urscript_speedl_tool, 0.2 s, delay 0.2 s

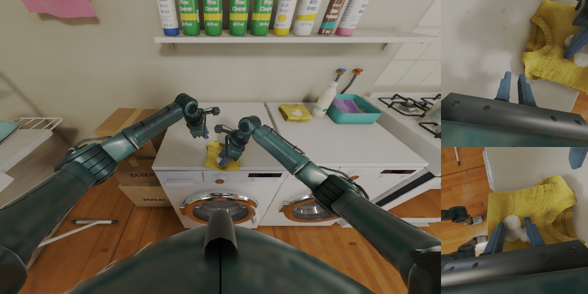R 5 485 414, -45 89 5, 1 -5 100, 38. L -66 436 519, 23 91 35, -1 36 -93, 15. Base. Head 0 45. Camera 1358, 0 71 71, 100 0 0

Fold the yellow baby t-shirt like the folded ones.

speedl(in_tool([0.000, 0.000, 0.000, 0.00, 0.00, 0.00]), a=5) # right
rq_move(166) # right
speedl(in_tool([-0.021, 0.014, -0.050, 0.05, 0.00, 0.01]), a=5) # left
rq_move(221) # left
set_base([0.000, 0.000, 0.00])
set_head([0.00, 0.00])
